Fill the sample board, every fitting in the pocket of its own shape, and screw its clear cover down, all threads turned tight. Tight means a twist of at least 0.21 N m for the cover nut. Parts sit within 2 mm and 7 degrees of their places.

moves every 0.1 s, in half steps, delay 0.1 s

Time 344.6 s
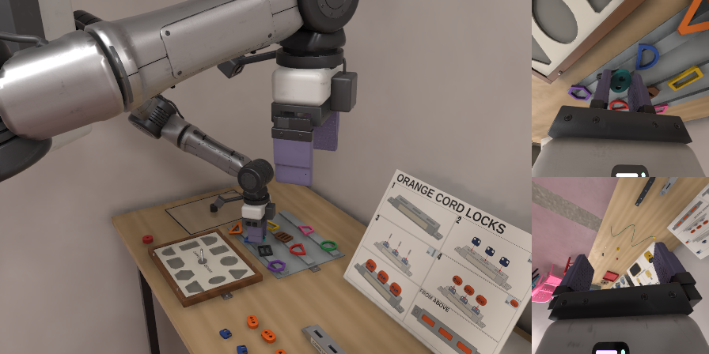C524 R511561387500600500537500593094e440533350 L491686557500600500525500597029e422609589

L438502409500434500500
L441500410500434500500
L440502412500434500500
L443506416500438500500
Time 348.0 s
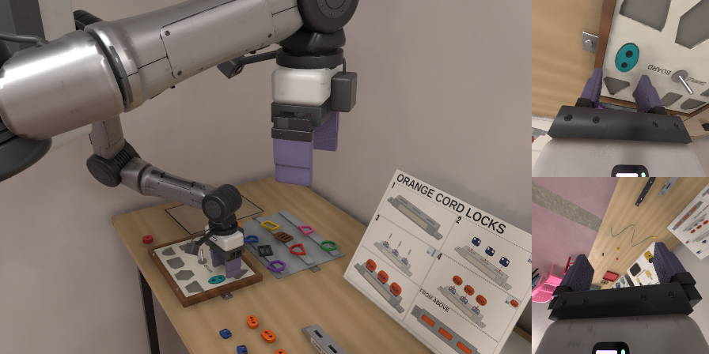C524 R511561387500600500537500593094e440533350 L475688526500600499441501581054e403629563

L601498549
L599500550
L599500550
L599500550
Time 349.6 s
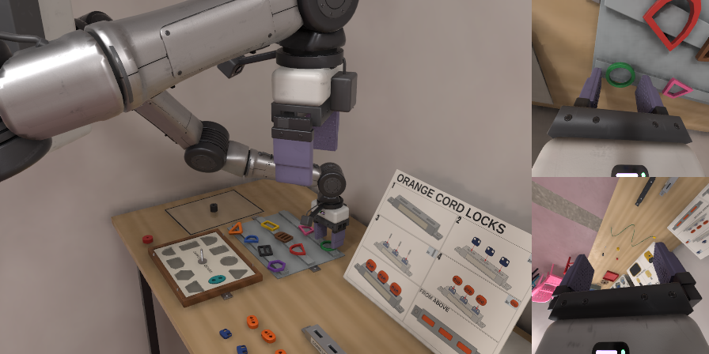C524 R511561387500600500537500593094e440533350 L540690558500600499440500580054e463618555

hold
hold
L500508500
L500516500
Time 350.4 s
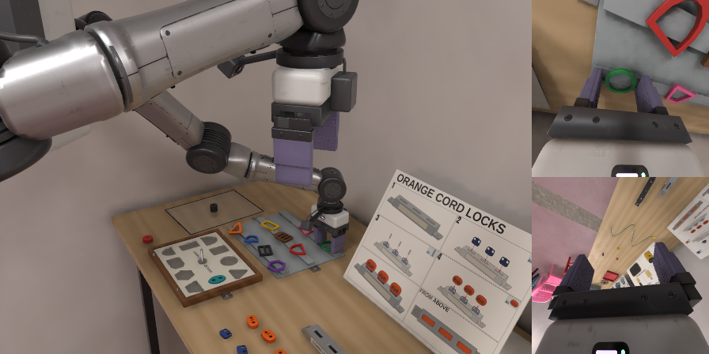C524 R511561387500600500537500593094e440533350 L540694558499600500440499580054e464618553

hold
L500500500500500500487
hold
hold
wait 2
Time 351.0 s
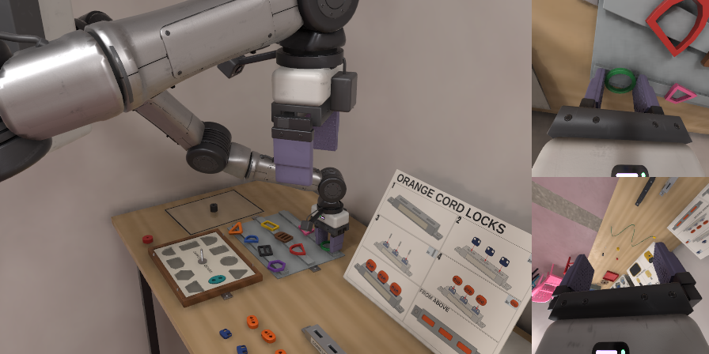C524 R511561387500600500537500593094e440533350 L540694558499600500440499580045e464618553

hold
L500500500500500500496
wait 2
L500492500
L496482498
L480472497
L457466491
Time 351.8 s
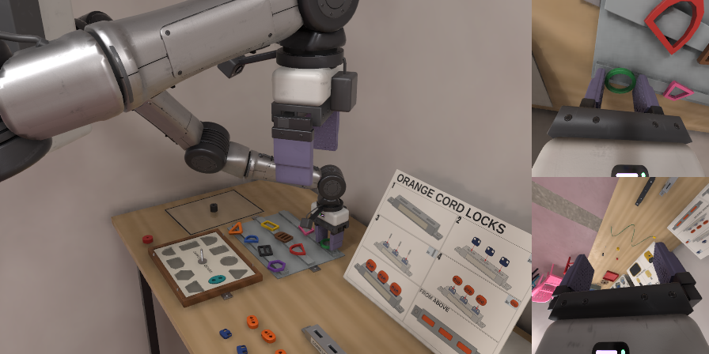C524 R511560387500600500537500593094e440533350 L540691558500600500440500580045e463618554

L427476483
L403490478
L391500474
L389502476
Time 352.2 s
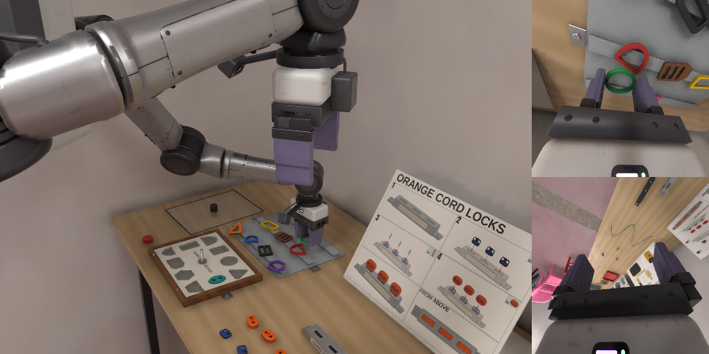C524 R511561387500600500537500593094e440533350 L523686554500600501441499580045e447623563

L391502474
L391500474500498500500
L391500474
L391502474
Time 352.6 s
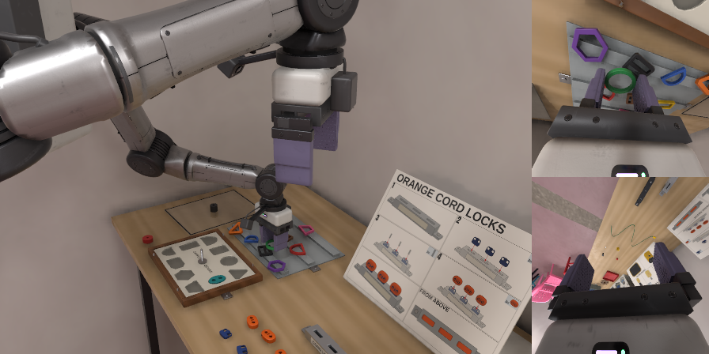C524 R511560387500600500537500593094e440533350 L500686549500600501440500580045e425626569

L395504477
L401506477
L420514481
L446520487498498501500
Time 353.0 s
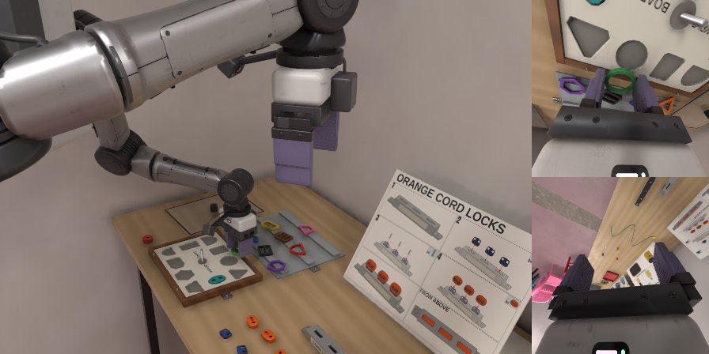C524 R511561387500600500537500593094e440533350 L478687544500600501440500580045e405625571

L474518494
L494510499
L500506500
L500504500
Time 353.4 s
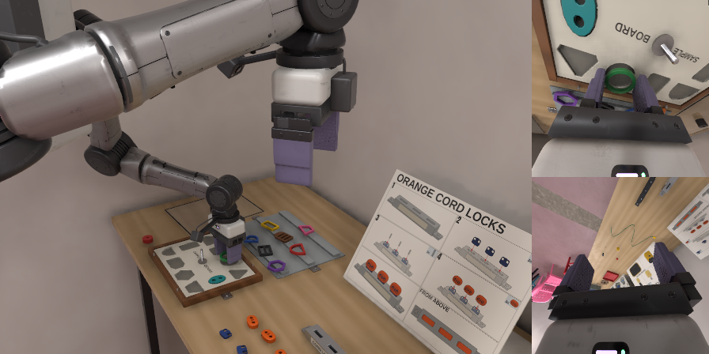C524 R511561387500600500537500593094e440533350 L473690543500600500439500579045e398625570

hold
L500502500
hold
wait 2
L501504502
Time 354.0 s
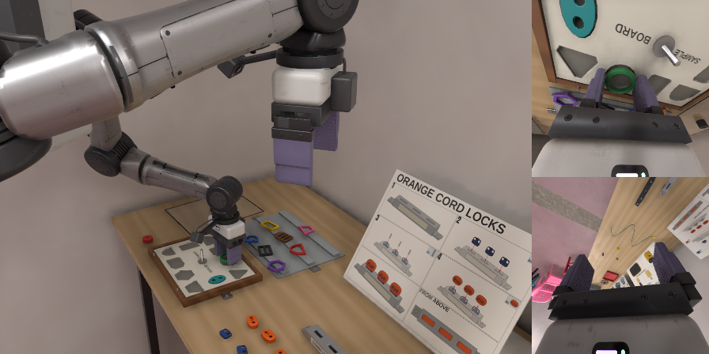C524 R511561387500600500537500593094e440533350 L473691543500600500439500579045e398625570

L503510500500502500500
L502510499
L500508500
L500506500
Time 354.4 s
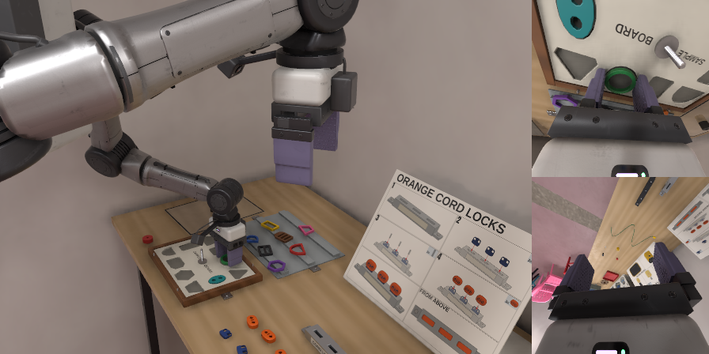C524 R511561387500600500537500593094e440533350 L473692543500600500440500580045e399625569

L500504500500500500510
L500502500500500500503
hold
hold
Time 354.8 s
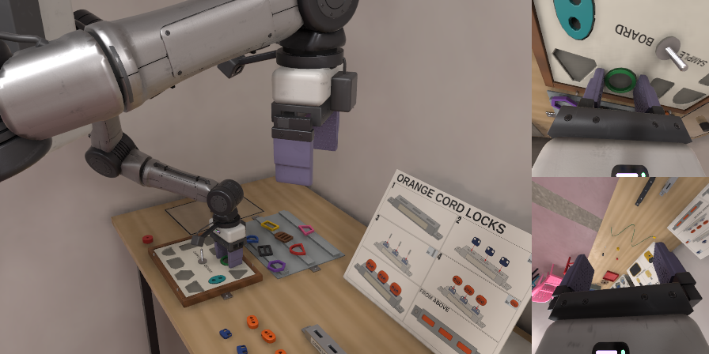C524 R511561387500600500537500593094e440533350 L473693543500600500440500580052e399625569

hold
hold
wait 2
L500494500
L503486500500498500500
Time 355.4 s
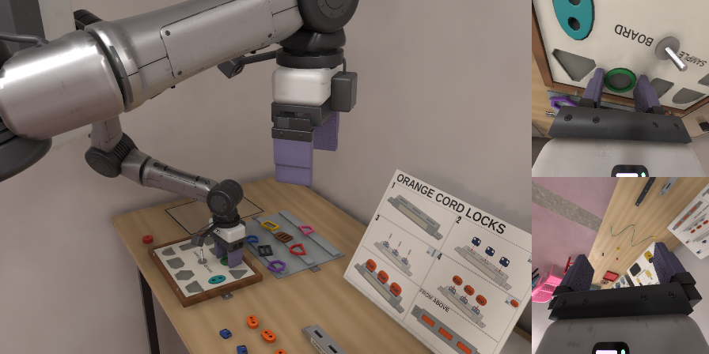C524 R511561387500600500537500593094e440533350 L473693543500600500440500580048e399625569

L522476507500486500500
L547470511500470500500
L576478517500450500500
L598490524500436500500
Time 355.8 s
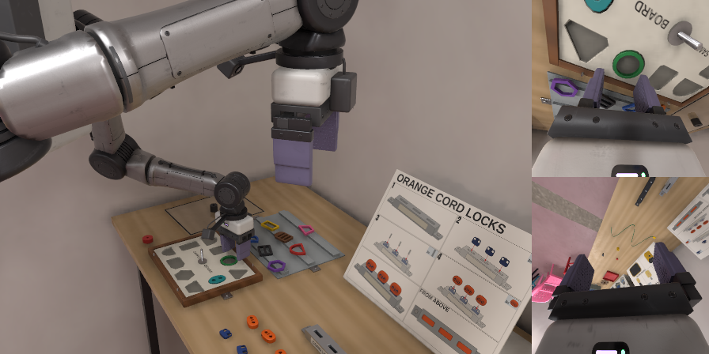C524 R511561388500600500537500593094e440533350 L480688545500600500428500570048e402627568

L607498527500430500500e587530453
L609498528502428499500e594522453
L607500527502428499500e598514452
L601502524500432500500
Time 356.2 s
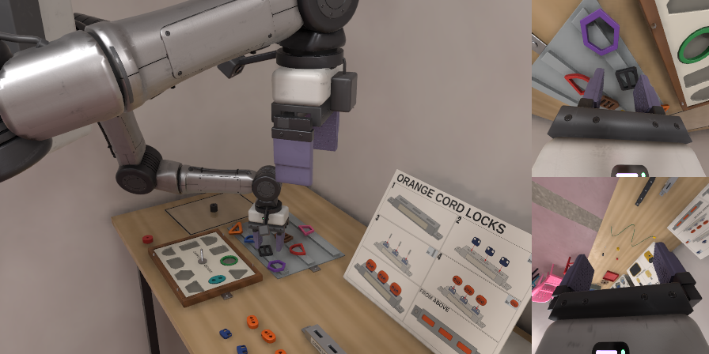C524 R511561388500600500537500593094e440533350 L503687550500600500403500524048e419633558

L581510521500448500500
L555516515502464499500
L526514509502480499500
L508508501
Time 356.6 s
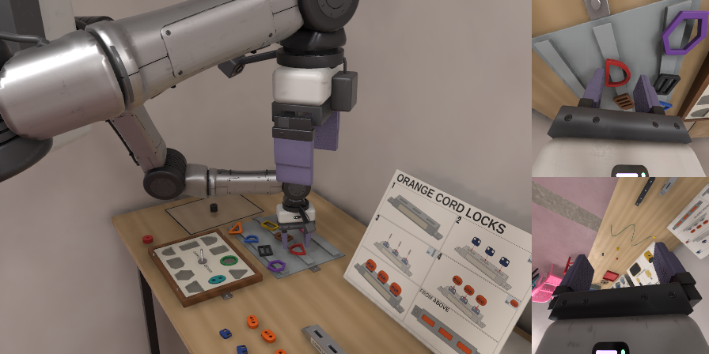C524 R511560388500600500537500593094e440533350 L518690554500600500401500489048e437633550

hold
hold
hold
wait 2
L498510501
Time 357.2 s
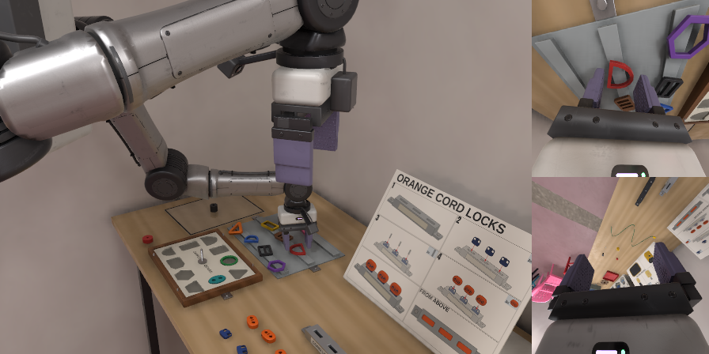C524 R511561387500600500537500593094e440533350 L519690554500600500401500488048e438633549

L497518502
L498516501
L500508500
hold
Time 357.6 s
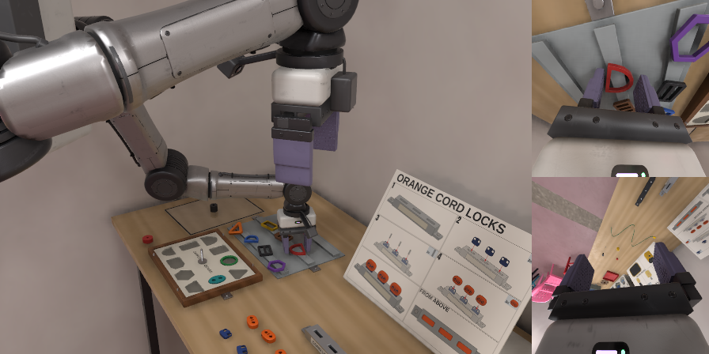C524 R511561387500600500537500593094e440533350 L518693554500600500401500488048e438633549

hold
L500500500500500500488
hold
hold
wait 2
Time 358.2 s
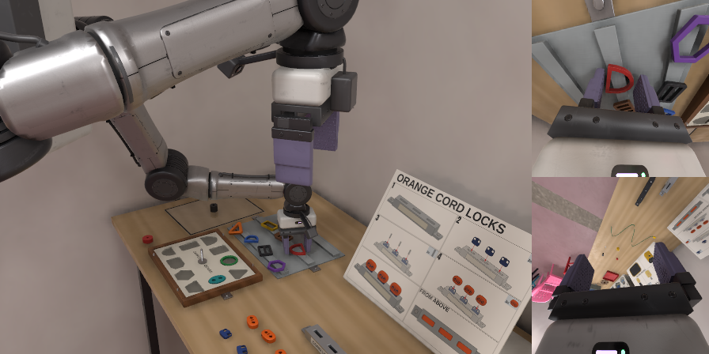C524 R511561387500600500537500593094e440533350 L518693554500600500401500488042e438633548

hold
hold
L500500500500500500496
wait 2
L500492500
L497484500501504502500
L483472504501522502500
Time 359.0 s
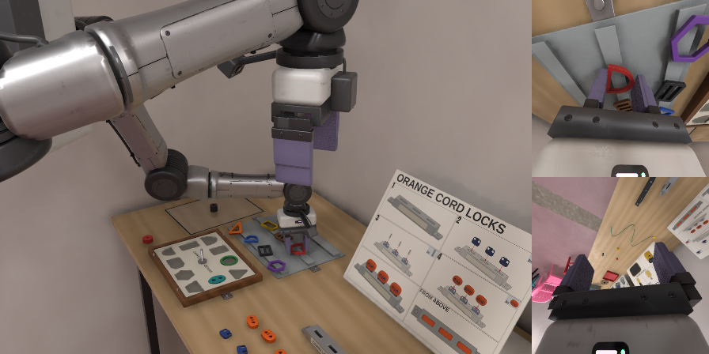C524 R511561387500600500537500593094e440533350 L518692554500600500401500488039e438633549

L467468509500544500500
L452476515500562500500
L443488516500574500500
L440496516498578501500
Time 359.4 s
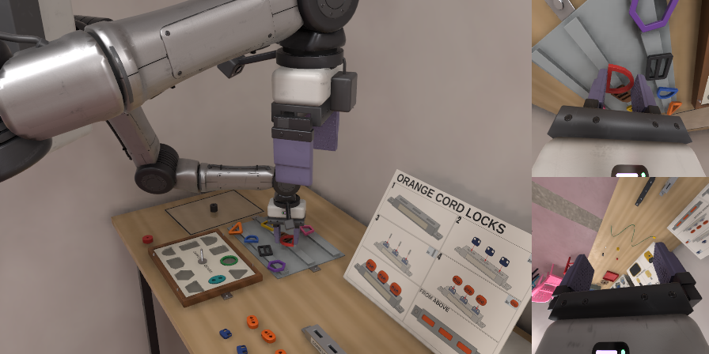C524 R511561387500600500537500593094e440533350 L510687556500600501403500524039e431632556

L440500516498578501500
L441500517500578500500
L441500517500580500500
L440500516498580501500
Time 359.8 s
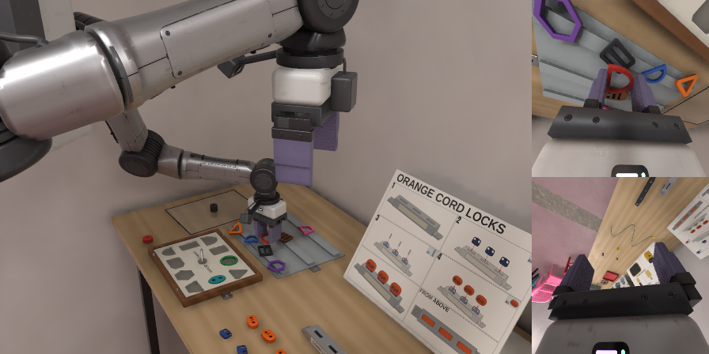C524 R511561387500600500537500593094e440533350 L498686560501600501433500574039e419626570

L440500516500580503500e466448566
L441500517501578502500e470444565
L441500517500578500500
L440500516498580501500
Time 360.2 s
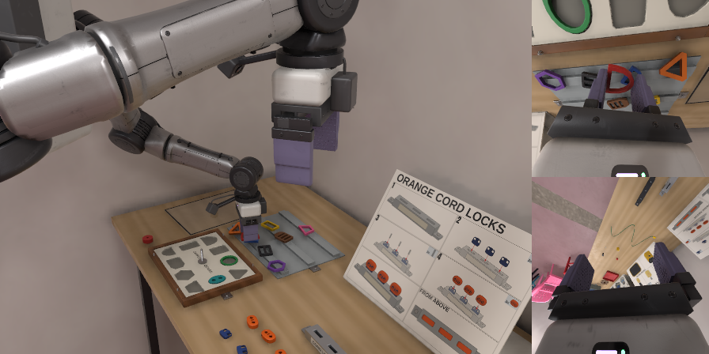C524 R511561387500600500537500593094e440533350 L485686563500600501486499599039e411616584

L440500516498580501500
L440500516500580500500
L440500516500578500500
L440502516500580500500
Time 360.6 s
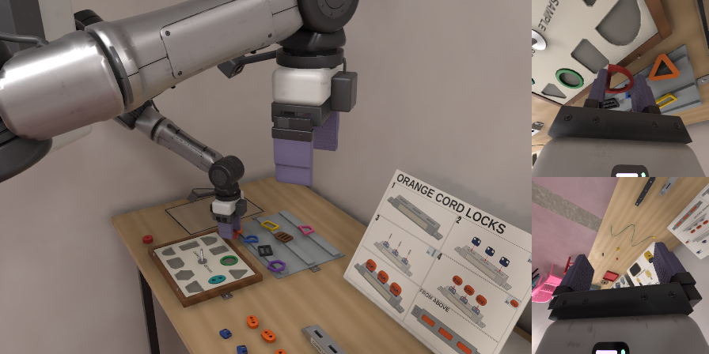C524 R511561387500600500537500593094e440533350 L472686567500600501545499589039e407602595

L443504516500578500500
L450512513500566500500
L461518511500552503500
L477518506500530503500
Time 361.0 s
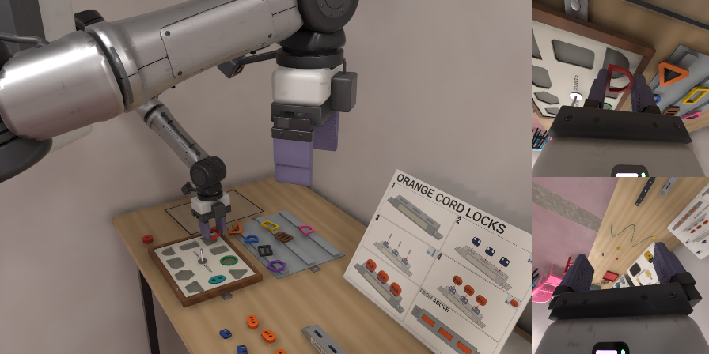C524 R511561388500600500537500593094e440533350 L460688570500600500584500554039e407590603

L494510502
L500506500
L500504500
hold
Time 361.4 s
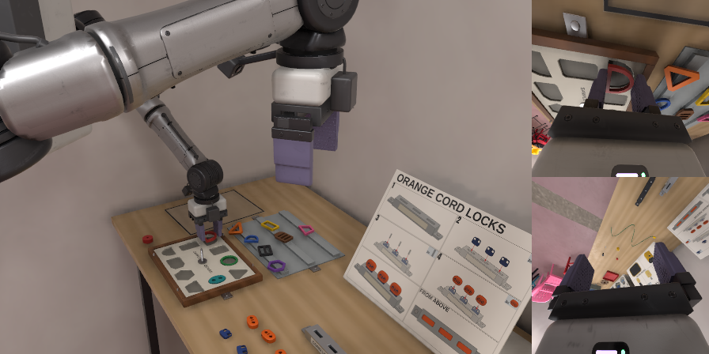C524 R511561387500600500537500593094e440533350 L458690570499600500588500547039e409588604

hold
L500502500
hold
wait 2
L502504499
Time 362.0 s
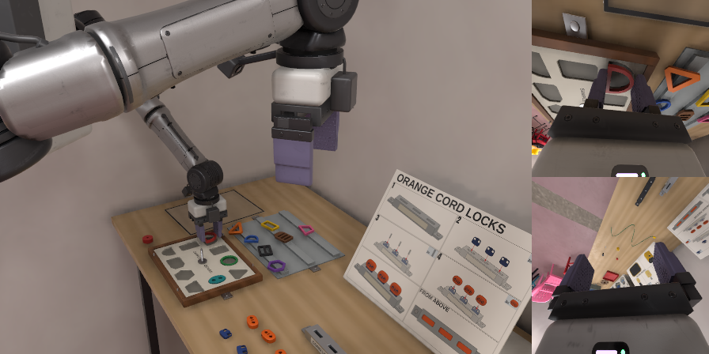C524 R511561387500600500537500593094e440533350 L458691570499600500588500547039e409589603

L502510499500500497500
L500510500
L500508500
L501506502
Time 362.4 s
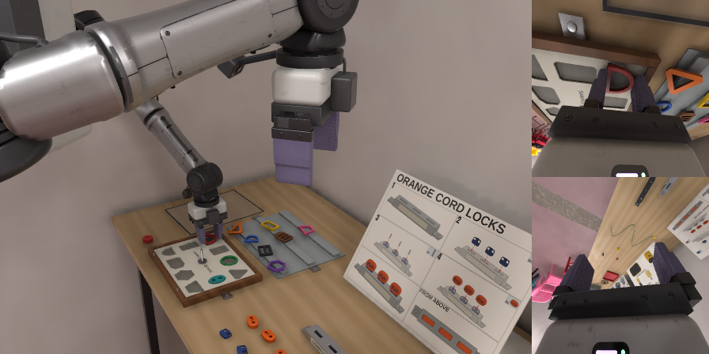C524 R511561387500600500537500593094e440533350 L458692570501600501588499547039e408590603

L500504500500500500510
L500502500500500500503
hold
hold
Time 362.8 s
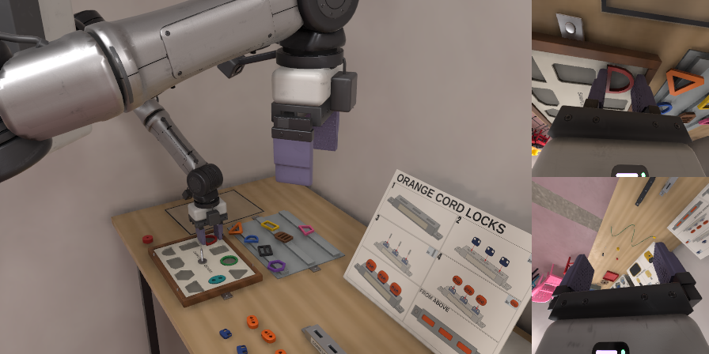C524 R511561387500600500537500593094e440533350 L459693570501600500588499547039e408591602

hold
hold
hold
L500494500
L500486500
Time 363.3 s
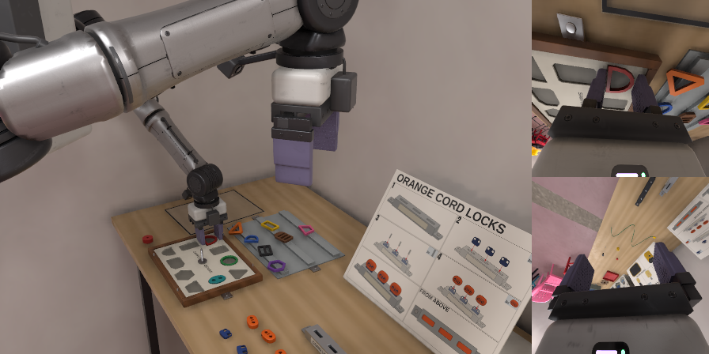C524 R511561387500600500537500593094e440533350 L458693570500600500588499547042e408591602

L501476502
L504472502500500500497
L525480511500496500500
L551490520498490501500
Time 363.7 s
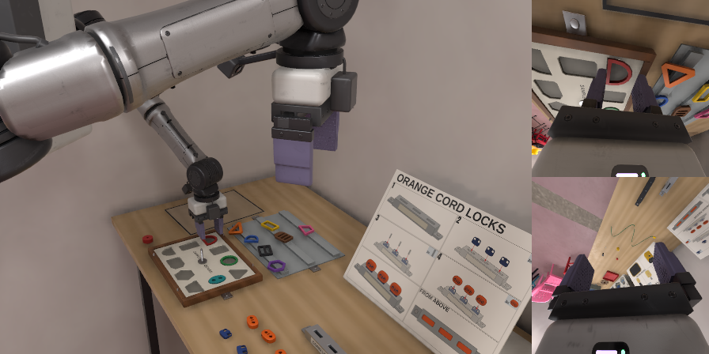C524 R511561387500600500537500593094e440533350 L459688571501600500588499548042e409587604

L576496532498486501500e540512494
L591498538500484500500
L597498539500482500500
L598498541500482500500
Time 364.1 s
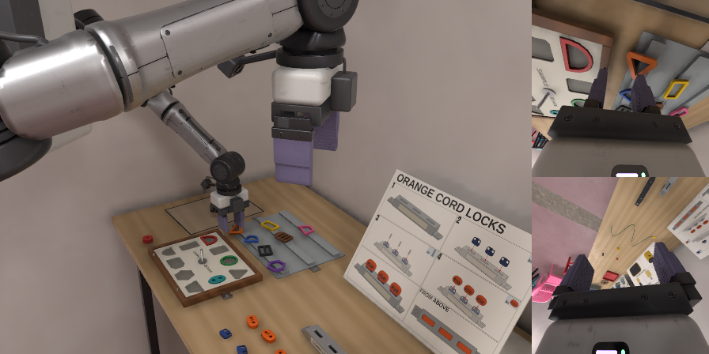C524 R511561387500600500537500593094e440533350 L476687578500600500582500557039e417589603

L599500543502484499500
L592502540502484499500
L572510529500488500500
L548516520500492500500
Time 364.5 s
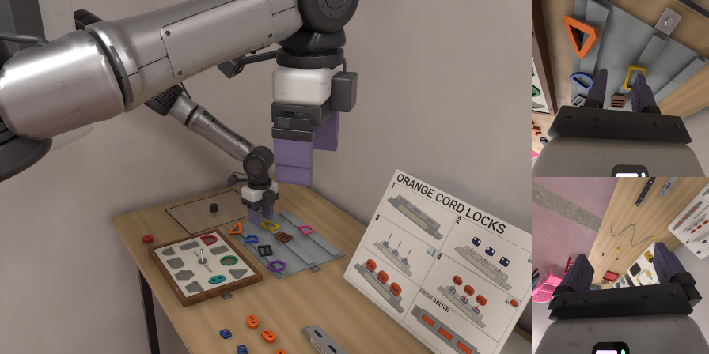C524 R511561387500600500537500593094e440533350 L496688586500600500575500567039e429594599

L521514509
L505506504
L500502503
L500502500
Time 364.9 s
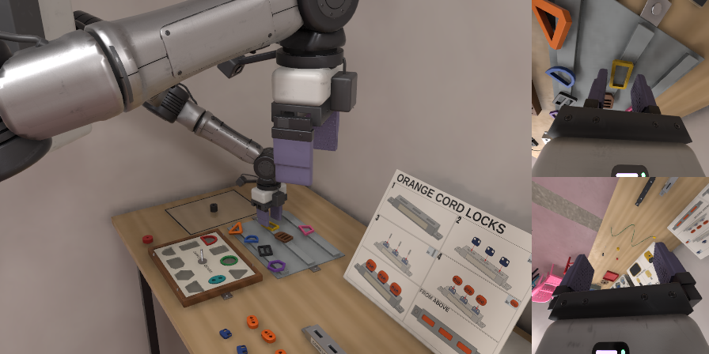C524 R511561387500600500537500593094e440533350 L501690588500600500573500568039e433598595

hold
hold
hold
L500510500
L499518498
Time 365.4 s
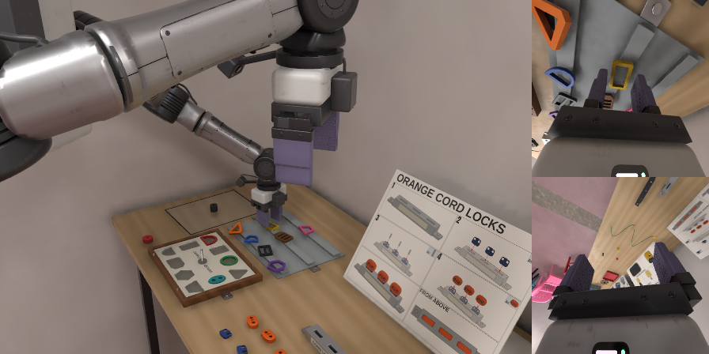C524 R511561387500600500537500593094e440533350 L501690588500600500573500568039e433599595

L499516498
L500508500
hold
L500502500
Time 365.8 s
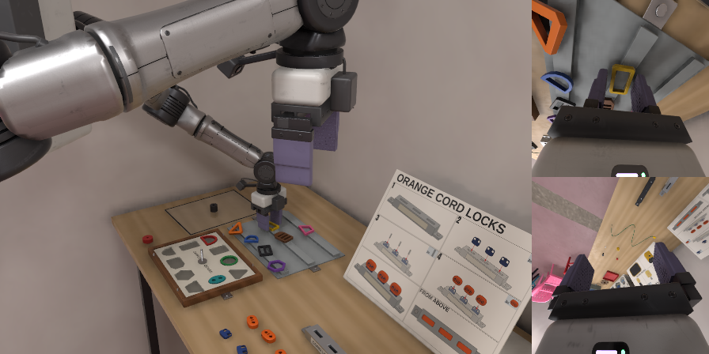C524 R511561387500600500537500593094e440533350 L501693588500600500573500568039e433601593

L500502500501498502487
L500500500
L500498500500500500500
L500500500
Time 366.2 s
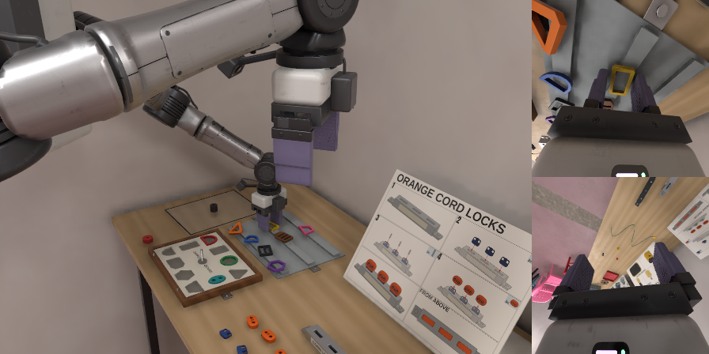C524 R511561387500600500537500593094e440533350 L501693588500600501573500569039e434601593

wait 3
L500500500500500500496
hold
hold
L500492500
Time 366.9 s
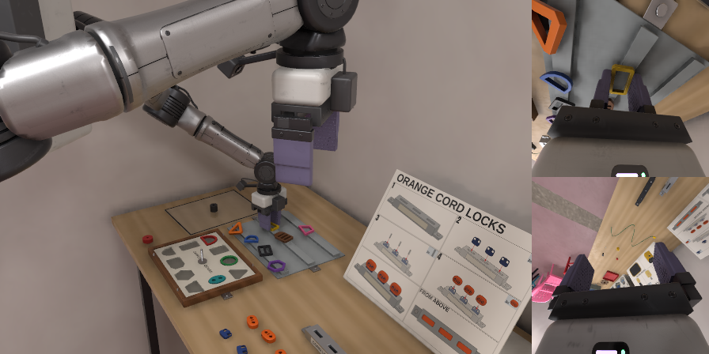C524 R511561387500600500537500593094e440533350 L501693588500600500573500569029e434601593

L497484500500498500500
L485472493500490500500
L467466484500478500500
L443476475500462500500
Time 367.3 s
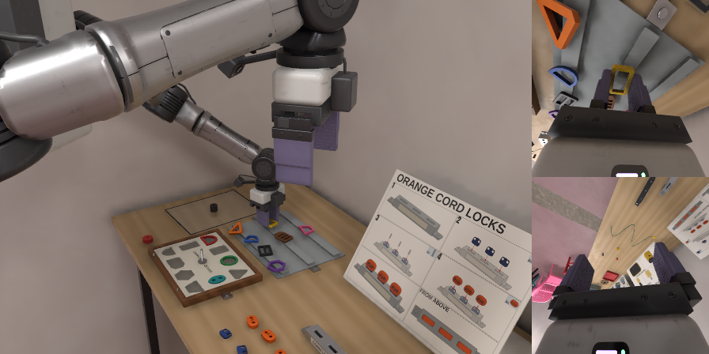C524 R511560387500600500537500593094e440533350 L499689587500600501569499572029e432598596

L421488465498448501500
L408498457498440501500e417504508
L408500457500438500500
L408502457500438500500
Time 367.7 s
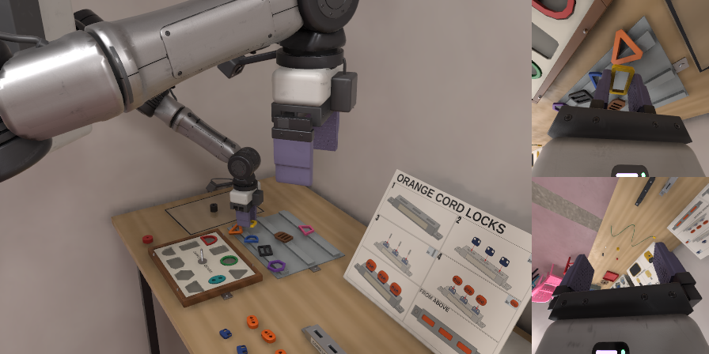C524 R511561387500600500537500593094e440533350 L482686579500600500536500593029e419595600

L408502457500438500500
L408502457500438500500
L409502459500438500500
L411502461500440500500
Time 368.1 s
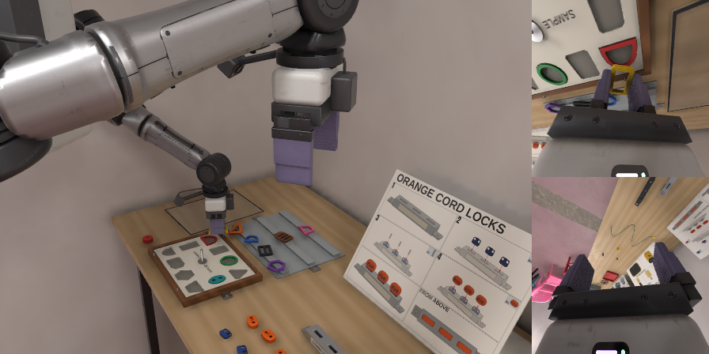C524 R511560387500600500537500593094e440533350 L462686570500600501491499600029e398599596

L416506461500444500500
L436514469500456500500
L459520480500472500500
L481516491500486500500
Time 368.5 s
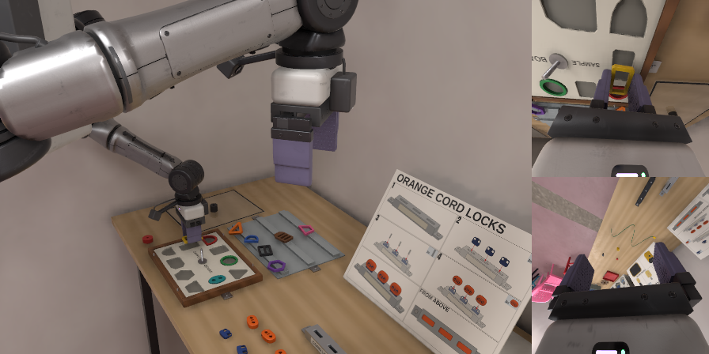C524 R511561387500600500537500593094e440533350 L446688563500600501455499589029e378604586

L494510499
L501506502
L503504500
L502504499
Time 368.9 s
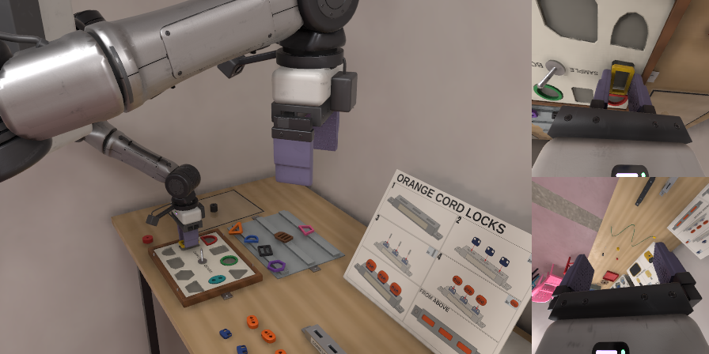C524 R511561387500600500537500593094e440533350 L445690563500600501452499588029e376605583

L500502500
hold
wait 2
L500504500
L498510501497502500500
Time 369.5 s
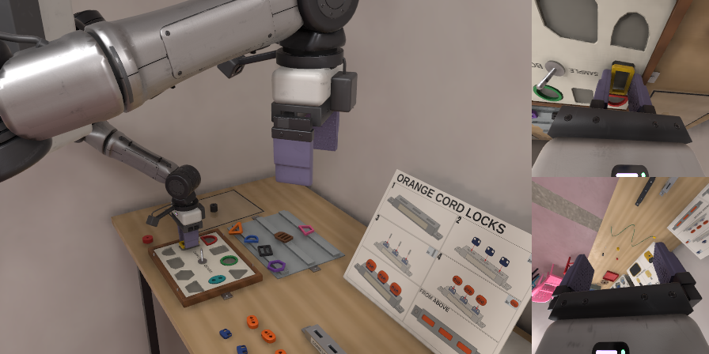C524 R511561387500600500537500593094e440533350 L445691563500600501452499588029e376606583

L498510501
L498508501500500500500
L500506500
L500504500500500500510
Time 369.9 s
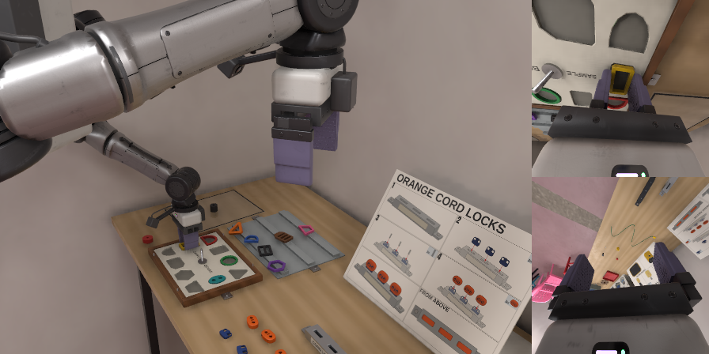C524 R511561388500600500537500593094e440533350 L445693563500600500453500588029e376606582

L500502500500500500503
hold
hold
hold
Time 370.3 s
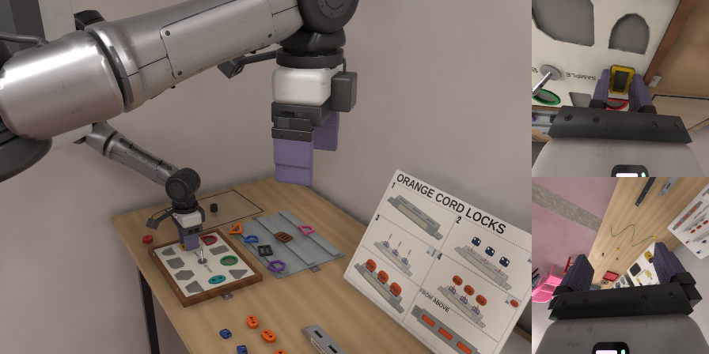C524 R511561387500600500537500593094e440533350 L445693563500600500453500588035e376606582

hold
hold
hold
L500494500
L501484502500502500519
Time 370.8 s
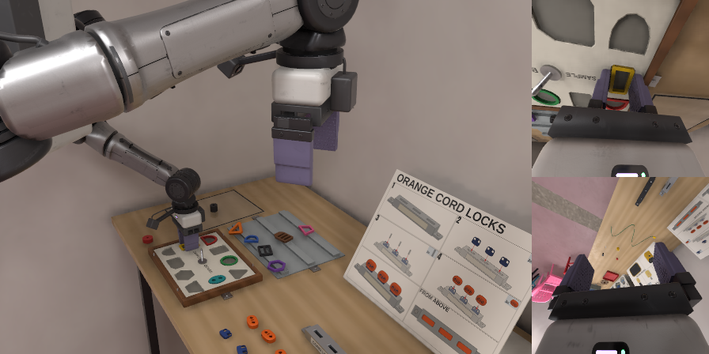C524 R511561387500600500537500593094e440533350 L445693563500600500453500588032e376606582

L506464505503506500500
L516448516507514503500
L540450535516536506500
L564464555526556506500
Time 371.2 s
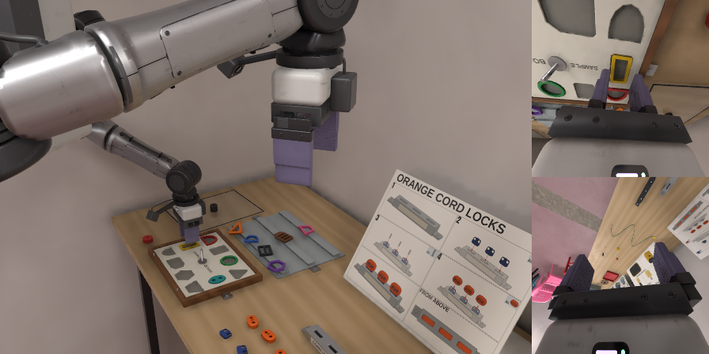C524 R511561387500600500537500593094e440533350 L446686564500600502457498590036e377603586

L581480565530566504500
L583496569532570500500
L581510565532568497500
L573522558530562494500
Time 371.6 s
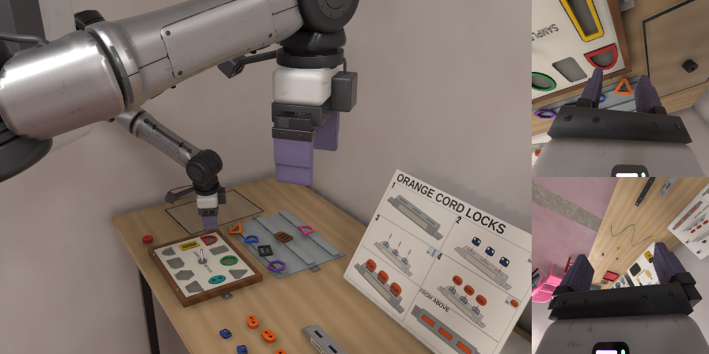C524 R511561388500600500537500593094e440533350 L462681577503597523502477597051e396596598

L552536539518542494500
L526542519509522496500
L508530504
L500514500
